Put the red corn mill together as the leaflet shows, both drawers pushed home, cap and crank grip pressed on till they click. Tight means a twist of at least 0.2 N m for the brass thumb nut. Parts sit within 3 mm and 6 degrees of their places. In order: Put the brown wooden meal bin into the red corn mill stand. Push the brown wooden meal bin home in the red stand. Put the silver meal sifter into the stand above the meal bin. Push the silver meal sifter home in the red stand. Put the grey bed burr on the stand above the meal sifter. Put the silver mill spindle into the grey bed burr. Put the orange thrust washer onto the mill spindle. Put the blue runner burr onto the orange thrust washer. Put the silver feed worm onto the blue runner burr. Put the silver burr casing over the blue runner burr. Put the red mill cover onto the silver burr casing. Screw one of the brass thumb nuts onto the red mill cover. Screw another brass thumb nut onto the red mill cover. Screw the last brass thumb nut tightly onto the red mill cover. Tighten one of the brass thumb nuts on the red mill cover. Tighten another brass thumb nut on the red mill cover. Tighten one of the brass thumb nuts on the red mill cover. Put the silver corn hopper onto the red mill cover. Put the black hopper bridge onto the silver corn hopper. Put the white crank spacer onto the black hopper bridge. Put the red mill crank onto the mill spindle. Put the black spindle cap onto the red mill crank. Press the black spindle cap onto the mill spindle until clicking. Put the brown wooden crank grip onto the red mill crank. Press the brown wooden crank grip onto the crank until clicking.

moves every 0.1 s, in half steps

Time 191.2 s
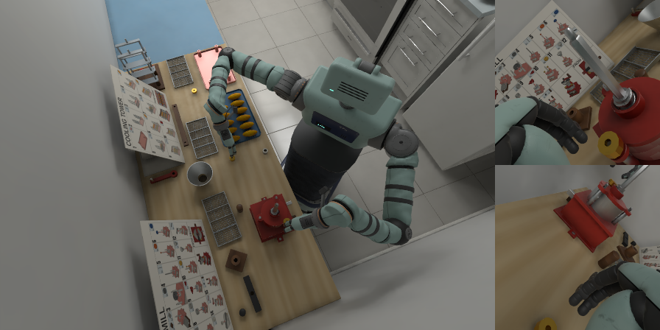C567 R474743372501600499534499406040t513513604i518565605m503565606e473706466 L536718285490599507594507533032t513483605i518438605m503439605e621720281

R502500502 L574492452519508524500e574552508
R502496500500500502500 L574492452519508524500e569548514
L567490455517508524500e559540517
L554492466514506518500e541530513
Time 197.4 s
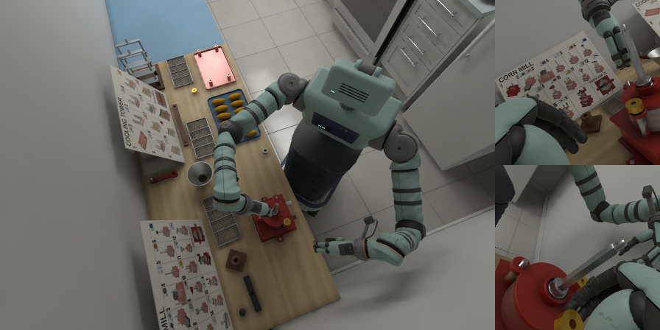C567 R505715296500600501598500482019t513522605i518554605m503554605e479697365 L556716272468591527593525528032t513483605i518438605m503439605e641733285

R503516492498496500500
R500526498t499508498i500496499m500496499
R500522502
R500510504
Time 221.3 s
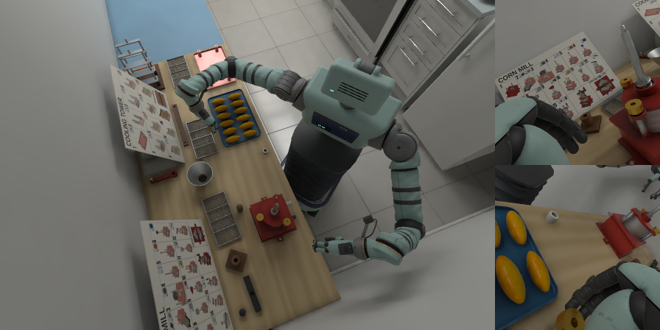C567 R453738394499600502569502427019t513523604i518555605m503556605e475720466 L555716272468591527593525528032t513483605i518438605m503439605e640733285

R547474407496476500500
R549474407496476500500
R552474411498474500500
R558472416498474500500e464480422
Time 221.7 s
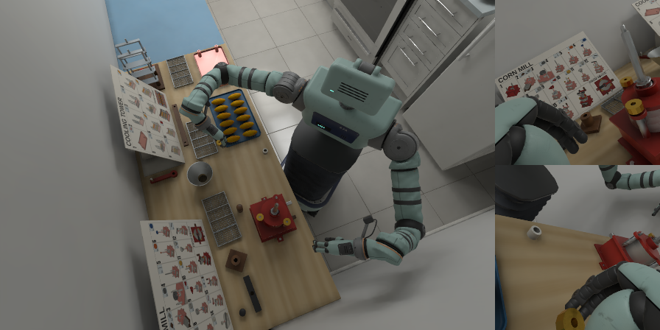C567 R464734374500600502581501442019t513523604i518555605m503556605e466714452 L555716272468591527593524528032t513483605i518438605m503439605e641733285

R561472418498474500500e468494412
R567472421496474500500
R571472423496476500500t502510498
R571470425498476500500
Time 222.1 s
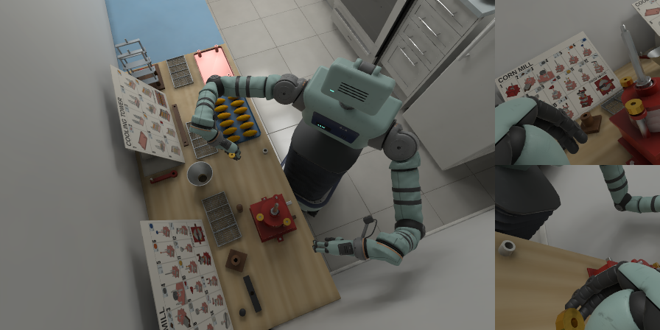C567 R479728357499600501591501459019t513523604i518555605m503555605e460712433 L555716272468591527593524528032t513483605i518438605m503439605e641733285

R573470426498474500500
R575470426498474500500
R573470426498476500500e509506384
R573472426498476500500
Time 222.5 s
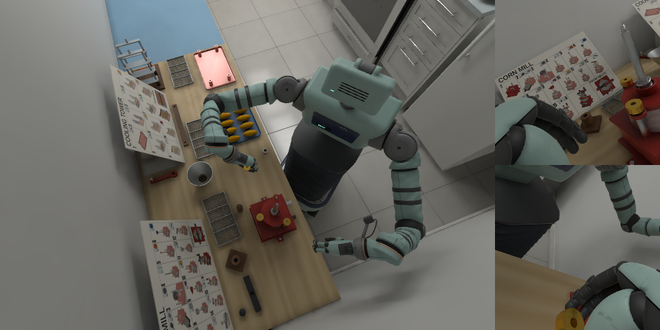C567 R495723340499600501597501477019t514523605i518555605m503555605e459712408 L556716272468591527593525528032t513483605i518438605m503439605e641732285

R575472426498474500500
R575472426498474498500
R570472427498476500500
R566474431496478500500
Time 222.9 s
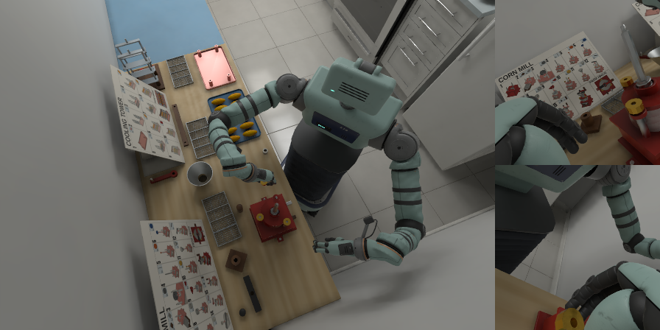C567 R510718324499600501600501497019t514523605i518555605m503555605e466708385 L556716272468591527593525528032t513483605i518438605m503439605e641732285

R561476438496480500500
R547482455498484500500
R534488470498488500500e534494451
R522500480498492500500
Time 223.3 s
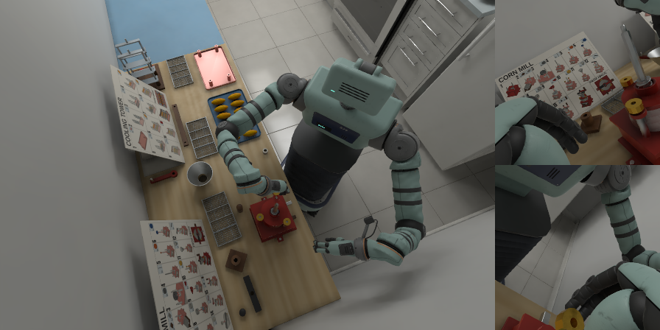C567 R520716315499600501600501508019t514523605i518555605m503555605e475705371 L556716272468591527593525528032t513483605i518438605m503439605e641733285

R511512489498496500500t500509498i499496499
R504520496t499507498i499497499m500496499
R502526500
R500516502t500507498
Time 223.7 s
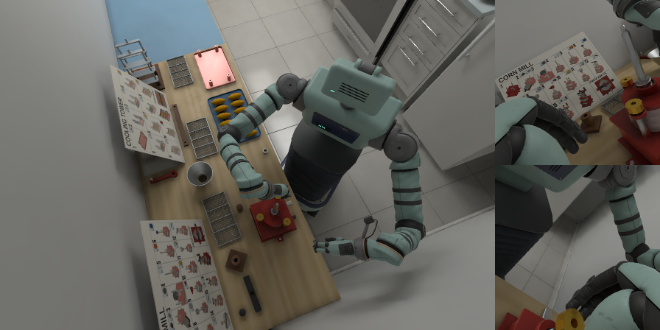C567 R521721313499600500600501509020t513523604i517556605m503555606e476708369 L556716272468591527593525528032t513483605i518438605m503439605e641733285

hold
hold
R499502506496500500500
R497506508494500499500
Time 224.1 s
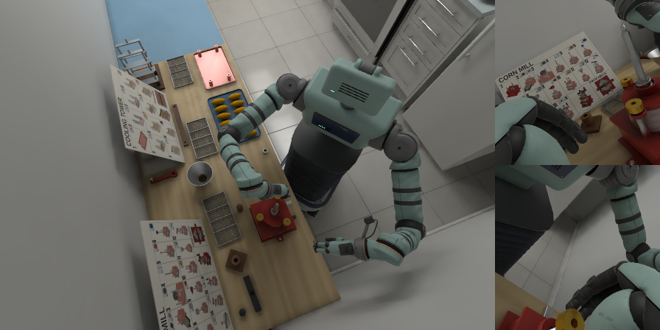C567 R521722313500600498600501509020t513523604i517556605m503555606e476710370 L556716272468591527593525528032t513483605i518438605m503439605e641733285

R497508506
R498508504
R500510502
R500508502
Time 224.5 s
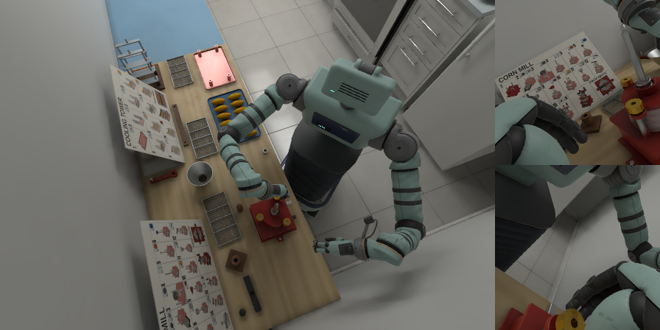C567 R520724314500600498600500509020t513523604i517555605m503555606e476712371 L556716272468591527593525528032t513483605i518438605m503439605e641733285

R502504504
hold
hold
R502496500502542500500t501511497i500496499m501495498
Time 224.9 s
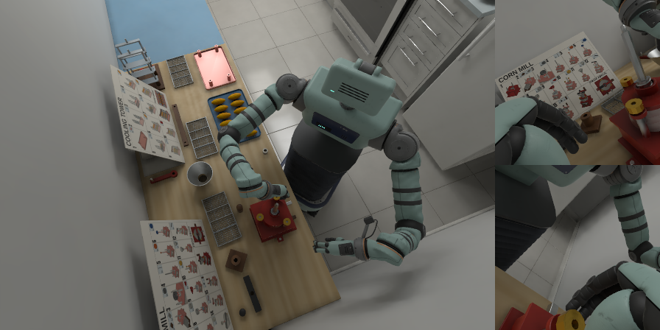C567 R520725313499600498600501504020t513523604i517555604m503555605e476713371 L556716272468591527593525528032t513483605i518438605m503439605e641733285

R504496498504586498500t501514496i500495499e480528536
R504496500502602498500
R502496500500596498500
R502496500498558498500i500495499m500494498
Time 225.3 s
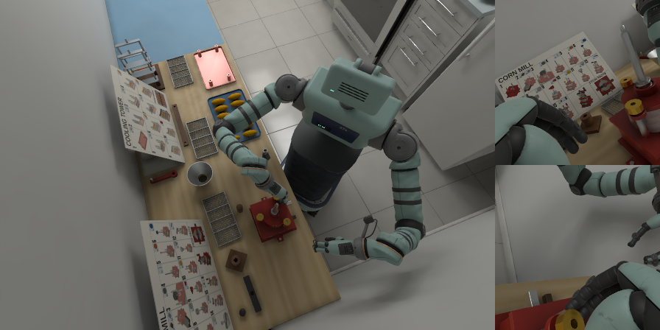C567 R521725313500600500579500439019t513523604i518555605m504555605e470716380 L556716272468591527593525528032t513483605i518438605m503439605e641733285

hold
hold
R502496500
Rt501510498i500496499m500496499
R504496498498500502500t500504500i500499500m500499500
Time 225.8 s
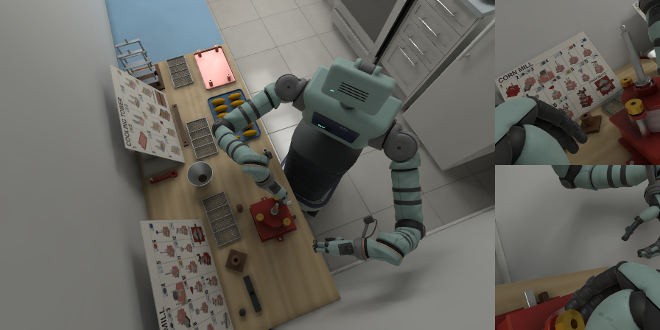C567 R521725313500600500577500436019t513523604i518554605m503555605e469716381 L556716272468591527593525528032t513483605i518438605m503439605e641733285

R506498497495500506500t500499500i500501500m500501500
R511498493491498509500i500502500m500502500
R515498492489498511500t500500499i500503500m500503500
R518498498491498507500t499502499i500503500m500503500e509512489
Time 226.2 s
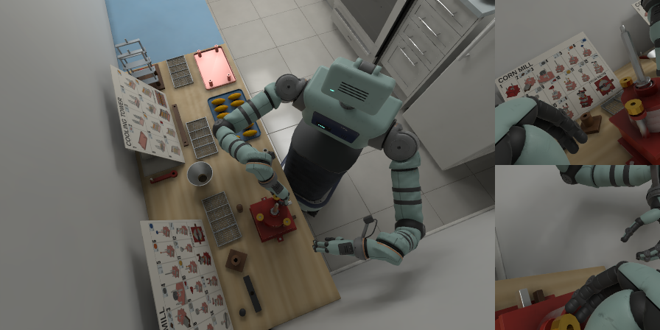C567 R522724312495600493577500436028t513515605i518556605m503556605e470716380 L556716272468591527593525528032t513483605i518438605m503439605e641733285

R524500505t499502499i500506500m500506500
R528500503
R527498495t501506499i500504501m500504500
R521498488t501509499
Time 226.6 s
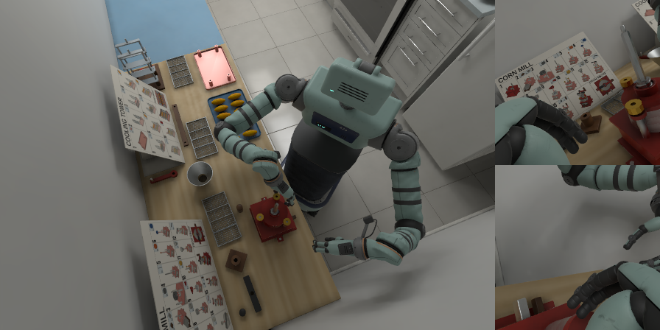C567 R527725312494599492577500436040t514509605i518561605m503562605e471717378 L556716272468591527593525528032t513483605i518438605m503439605e641733285

R516498482t499511499
R505498476t497511499i500501500
R494498477t495509499
R484500482t493505500
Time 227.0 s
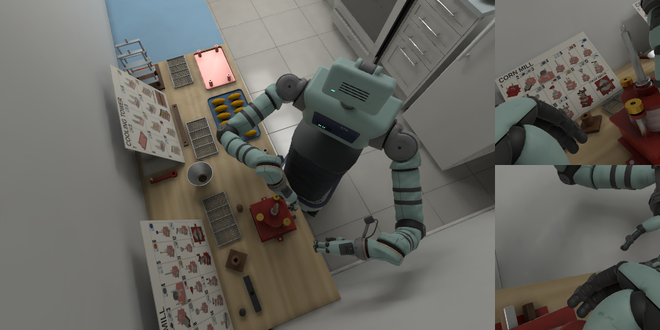C567 R529725307494599492577500436029t517521604i518562605m503562605e474716375 L556716272468591527593525528032t513483605i518438605m503439605e641733285

R477500489t493500500
R476500499t494497501
R475498507t496493501
R478498516t498491501
